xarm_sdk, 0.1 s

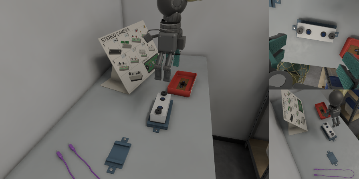R 770 -121 201, 0 0 -100, 3 -100 0, 112. Camera 609 433 498, 40 -74 -54, -89 -45 -5
arm.set_servo_cartesian([769.6, -120.6, 201.0, -179.9, -0.1, 1.6])
arm.set_gripper_position(849)

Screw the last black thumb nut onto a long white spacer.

finish()
